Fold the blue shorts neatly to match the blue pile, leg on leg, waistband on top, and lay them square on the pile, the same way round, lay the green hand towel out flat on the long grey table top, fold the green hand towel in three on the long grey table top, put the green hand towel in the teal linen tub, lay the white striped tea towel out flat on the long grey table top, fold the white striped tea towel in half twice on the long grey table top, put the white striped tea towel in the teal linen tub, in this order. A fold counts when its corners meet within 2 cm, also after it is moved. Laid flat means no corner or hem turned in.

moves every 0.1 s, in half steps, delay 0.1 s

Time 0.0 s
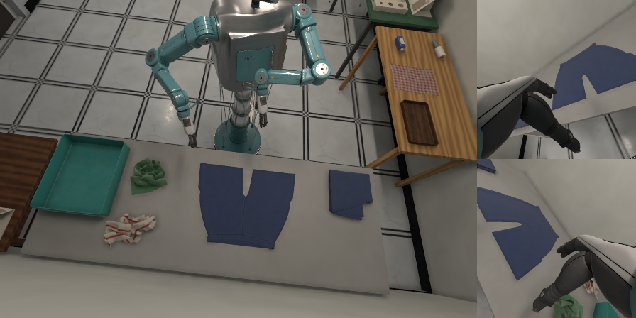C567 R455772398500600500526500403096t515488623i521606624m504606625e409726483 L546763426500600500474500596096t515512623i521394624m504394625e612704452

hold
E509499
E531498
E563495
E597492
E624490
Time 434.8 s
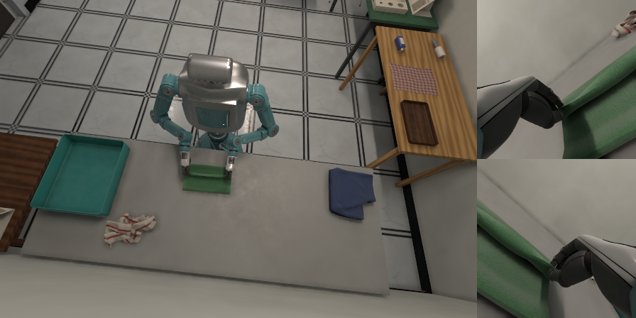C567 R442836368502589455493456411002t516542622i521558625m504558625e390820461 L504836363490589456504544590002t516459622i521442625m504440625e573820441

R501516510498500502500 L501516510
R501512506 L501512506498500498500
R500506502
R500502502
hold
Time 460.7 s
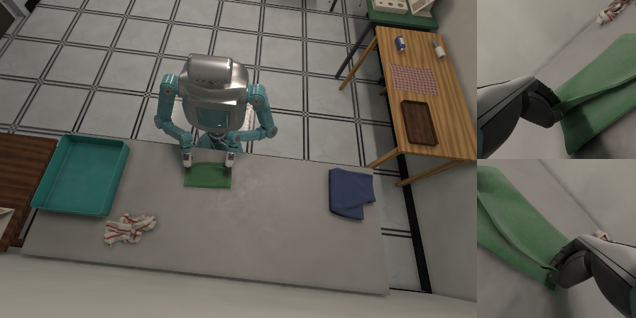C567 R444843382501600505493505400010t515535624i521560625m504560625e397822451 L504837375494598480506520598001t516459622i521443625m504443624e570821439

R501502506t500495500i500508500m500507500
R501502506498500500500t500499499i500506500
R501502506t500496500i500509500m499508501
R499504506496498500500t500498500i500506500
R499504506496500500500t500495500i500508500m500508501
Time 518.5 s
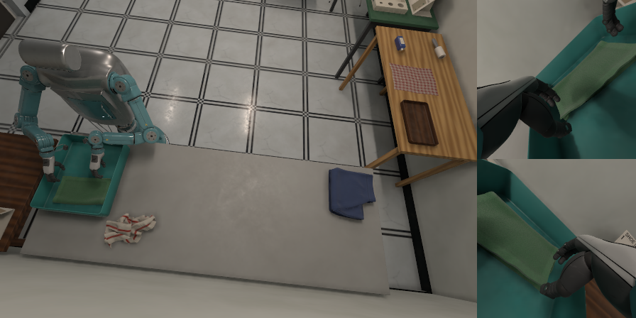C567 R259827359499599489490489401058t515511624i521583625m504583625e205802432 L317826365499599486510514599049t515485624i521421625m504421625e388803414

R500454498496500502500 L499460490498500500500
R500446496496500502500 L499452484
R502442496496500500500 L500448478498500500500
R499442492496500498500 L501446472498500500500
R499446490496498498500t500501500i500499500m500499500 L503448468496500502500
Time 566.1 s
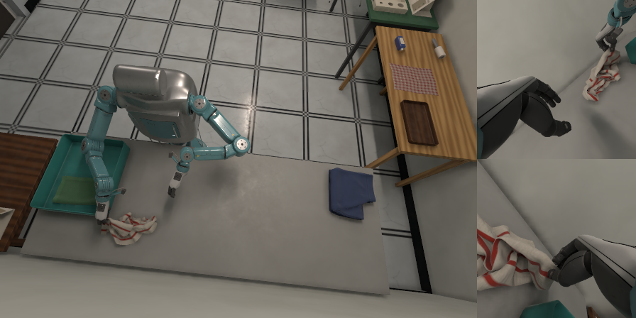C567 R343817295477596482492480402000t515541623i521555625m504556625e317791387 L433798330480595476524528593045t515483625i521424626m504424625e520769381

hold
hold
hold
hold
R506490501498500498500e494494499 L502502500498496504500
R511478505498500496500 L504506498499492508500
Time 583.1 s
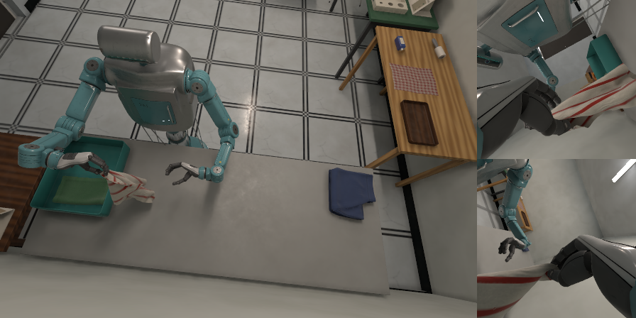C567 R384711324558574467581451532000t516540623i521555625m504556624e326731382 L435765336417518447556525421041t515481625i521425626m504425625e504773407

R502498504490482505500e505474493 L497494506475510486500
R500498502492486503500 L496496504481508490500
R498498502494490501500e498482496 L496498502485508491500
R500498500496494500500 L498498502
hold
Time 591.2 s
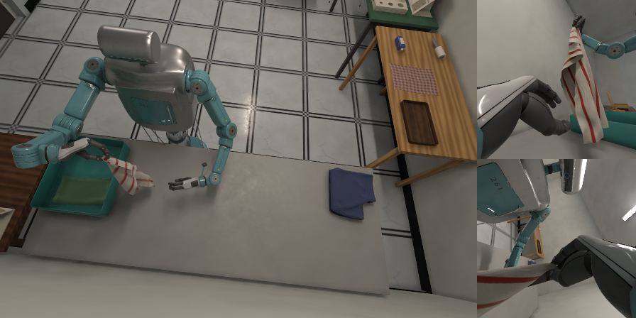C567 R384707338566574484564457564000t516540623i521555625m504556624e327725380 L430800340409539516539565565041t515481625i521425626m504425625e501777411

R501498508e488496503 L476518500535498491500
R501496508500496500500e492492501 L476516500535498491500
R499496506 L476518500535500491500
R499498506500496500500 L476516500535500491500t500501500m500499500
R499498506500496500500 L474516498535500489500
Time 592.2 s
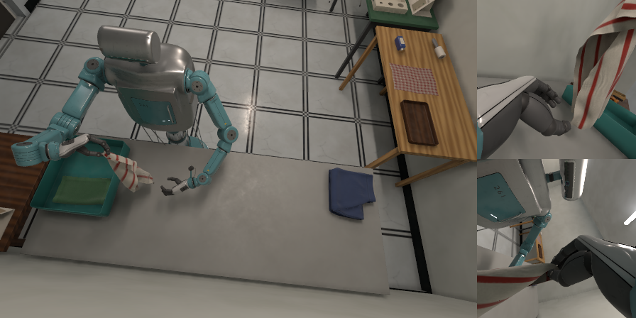C567 R384706342566574487561457567000t516540623i521555625m504556624e325723381 L418808341417538540546507589042t515482625i521425626m504425625e503771402

R500500502502498500500
L498502500504500500500
hold
hold
hold
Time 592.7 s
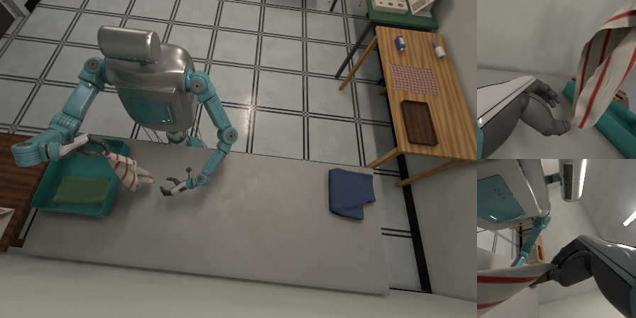C567 R384706342567574489560456567000t516540623i521555625m504556624e325723381 L417809341418537543546500589042t515482625i521425626m504425625e502769400

hold
hold
hold
hold
hold
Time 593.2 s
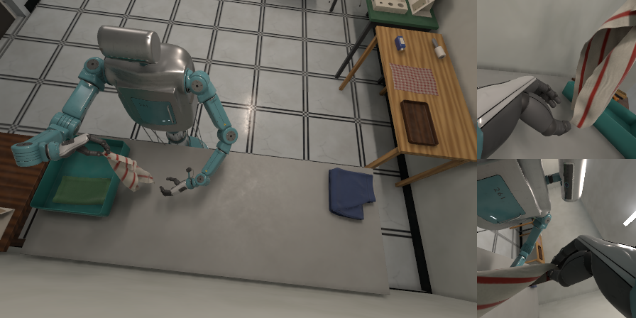C567 R384706342567574489560457567000t516540623i521555625m504556624e325723381 L417809341418537542546500589042t515482625i521425626m504425625e502770400

hold
hold
hold
hold
hold
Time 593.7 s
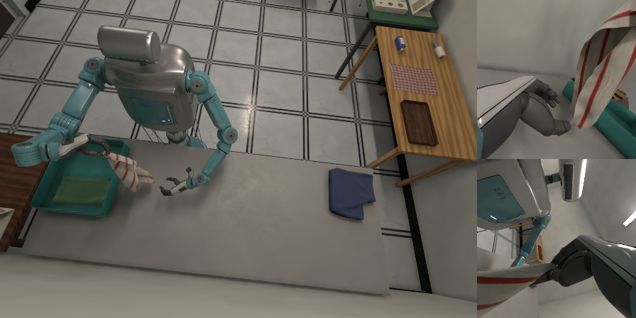C567 R384706342567574489560457567000t516540623i521555625m504556624e325723381 L417809341418537542546500589042t515482625i521425626m504425625e502770400

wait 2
L492502501500502498500i500499500
L486504501498504498500t500501500i500498500m500499500
L478508502498506498500
L474510504500508498500t500502500i500498500m500498500
L470512505500508498500
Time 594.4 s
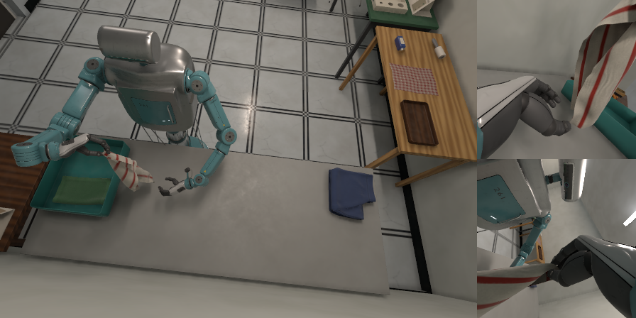C567 R384706342567574489560457567000t516540623i521555625m504556624e325723381 L415810341419538544548501588043t515482625i521424626m504424625e500770398

L468512505498508498500t500502500i500498500m500498500
L467514507498506498500m500499500
L467514507500504498500
L469514507500504498500
L469512509
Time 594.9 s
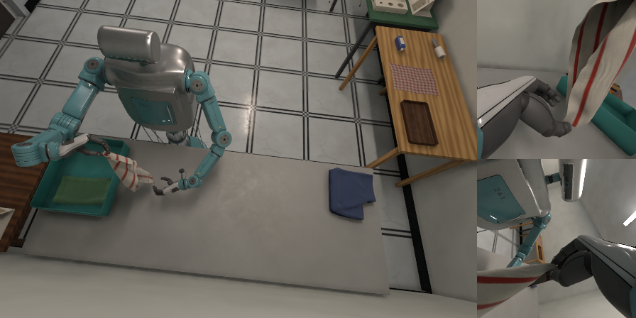C567 R384706342567574489560457567000t516540623i521555625m504556624e325723381 L406814343422540549553500585048t515484625i521422626m504422625e493771395

L469512511
L469514515t500499500i500501500m500501500
L471514517
L474512519t500497500i500503500m500503500
L482510520t501495499i500503499m500502499
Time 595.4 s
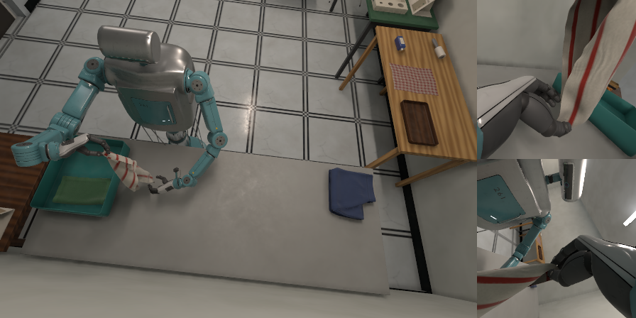C567 R384706342567574489560457567000t516540623i521555625m504556624e325723381 L399817346423540550555500584047t515484625i521422626m504422625e488773395

L490508519t500498500i500503500m500502500
L495504515t500498500i500502500m500501500
L499502508t500493499i500505499m500503499
L501502506t500501500i500501500m500501500
Lt500495500i500504500m500502500
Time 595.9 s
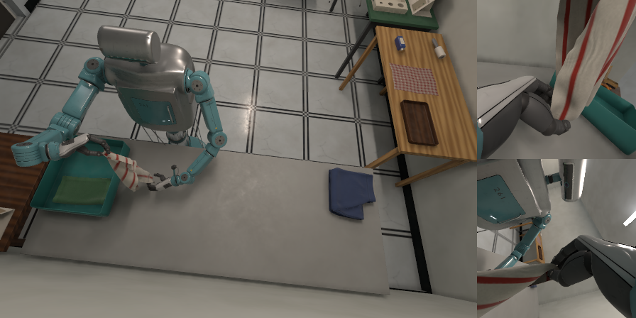C567 R384706342567574489560457567000t516540623i521555625m504556624e325723381 L395819351423540550554500584040t515480624i521426625m504425625e488775397

L500500502t500501501i500500501
Lt500496500i500502500
Lt500502500i500499500
Li500499500
Lt500499500i500502500m500502500
Li500502500m500500501
Lt501491499i500505499m500501500
Lt499500500i500501500
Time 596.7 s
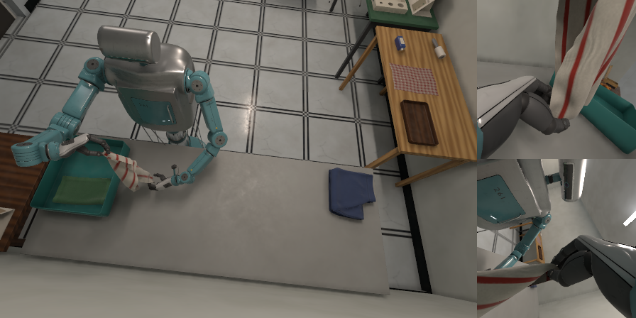C567 R384706342567574489560457567000t516540623i521555625m504556624e325723381 L395819351423541550554500584032t515476624i521430625m504428625e489775397

Lt500495499i500504499m500503499
Lt499500500i500501500m500502500
Lt500499500i500502500m500504500
Lm500504501
Lt500499500m500501500
Lt501491498i500505499m500502499
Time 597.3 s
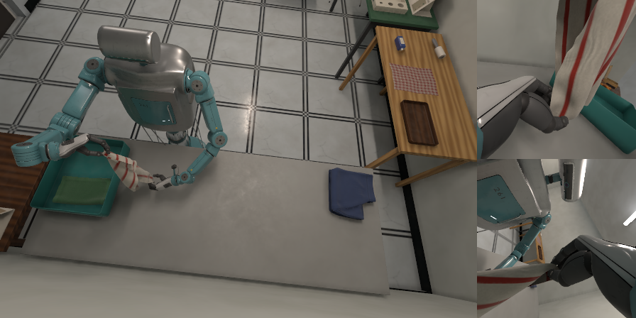C567 R384706342567574489560457567000t516540623i521555625m504556624e325723381 L395819351423540550554500584024t515472624i521434625m504432625e489775397

Lt500497501i500503501m500504500
Lt500498501i500503501
Lm500504500
Lt500496499i500504499m500501500
Lt500498500i500504500m500502500
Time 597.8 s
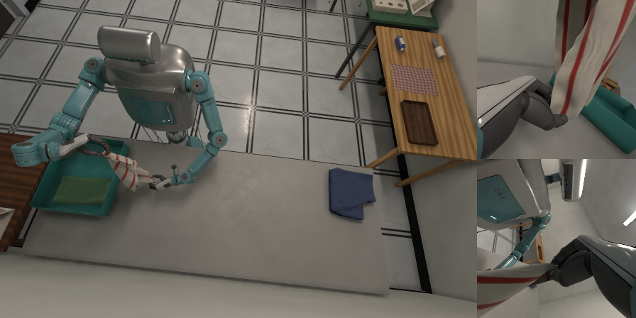C567 R384706342567574489560457567000t516540623i521555625m504556624e325723381 L395819351423540550555500584015t515468625i521438626m504437625e489775397

Lt500499500i500502500m500501500
Lt500494498i500504498m500502499
Lt499500500i500501500m500501500
Lt500495499i500505499m500502500
Lt501490497i500508498m500504499
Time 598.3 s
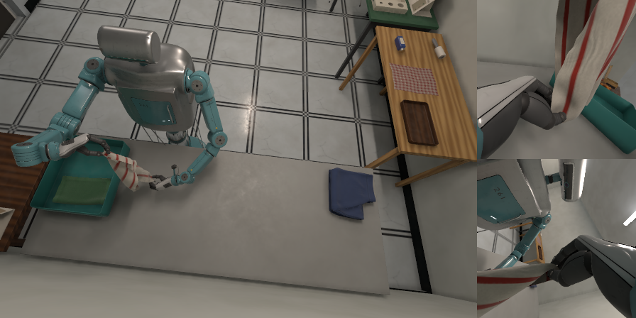C567 R384706342567574489560457567000t516540623i521555625m504556624e325723381 L395819351423540550554500584008t515464624i521443625m504439625e489775397

Lt500501500i500498500m500501500
Lt500500501i500499500m500501500
Lt500495499i500504499m500502500
Lt501491497i500507498m500503499
Lt500504501i500496501m500500501
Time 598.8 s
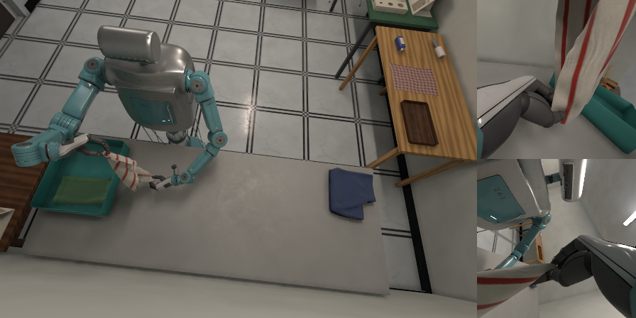C567 R384706342567574489560457567000t516540623i521555625m504556624e325723381 L395819351423540550554500584001t516460623i521446624m504442625e489775397

Lt499506501i500494501
Lt499506502
Lt500503501i500498501
Lt500498500i500501500m500502499
Lt501496499
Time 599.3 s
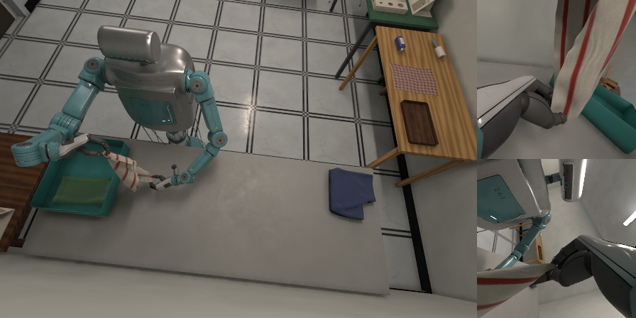C567 R384706342567574489560457567000t516540623i521555625m504556624e325723381 L395819351423540550554500584010t515466625i521441626m504442626e489775397

Lt501492498i500504499m500503499
Lt500496500i500504500m500503500
Li500504500m500504500
Lt500498501i500504501m500504501
Lt500496500i500505500m500504500
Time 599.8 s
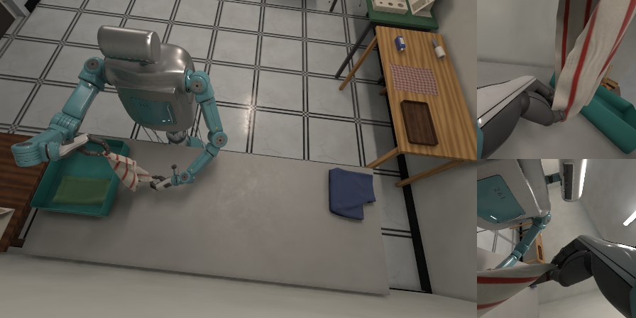C567 R384706342567574489560457567000t516540623i521555625m504556624e325723381 L395819351423540550554500584000t515460624i521445626m504446625e489775397

Lt500494500i500507499m500505500
Lt500493499i500507498m500506499
Lt501493498i499506498m500502499
Lt501485495i498511496m500505497
Lt502478492i498515494m501507496
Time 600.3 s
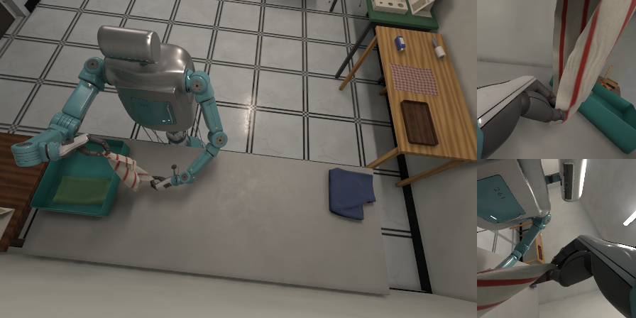C567 R384706342567574489560457567000t516540623i521555625m504556624e325723381 L395819351423540550554500584000t515460626i522448626m504449626e489775397

Lt503477491i498516494m501508496
hold
Li495511495
hold
hold
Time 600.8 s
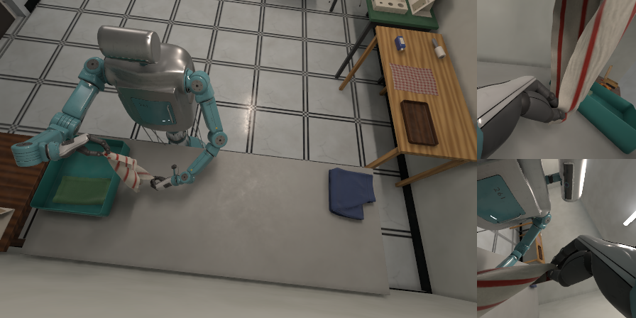C567 R384706342567574489560457567000t516540623i521555625m504556624e325723381 L395819351423540550555500584000t513459625i524453625m504450626e489775397

hold
hold
Lt504479492i497512494
hold
Li498513494
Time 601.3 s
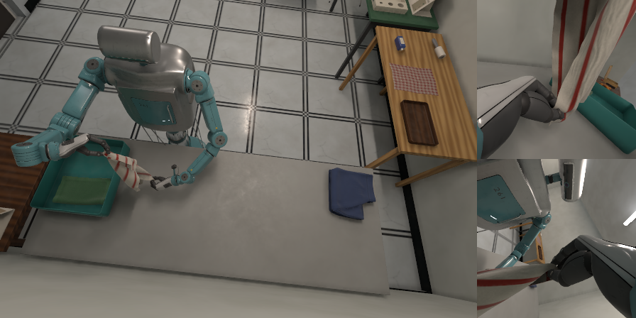C567 R384706342567574489560457567000t516540623i521555625m504556624e325723381 L395819351423540550554500584000t512458625i520451625m504449626e489775397

hold
hold
hold
hold
hold
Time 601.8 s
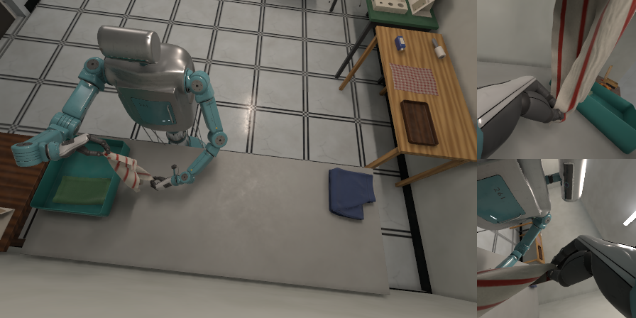C567 R384706342567574489560457567000t516540623i521555625m504556624e325723381 L395819351423540550554500584000t511458625i517451625m504449626e489775397

hold
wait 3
R494500501500504500500 L507490491494496501500
R490502499502508498500 L516480482488494501500
R484504500504512498500 L524468474482490502500
R480506500504516496500 L529460467478488502500
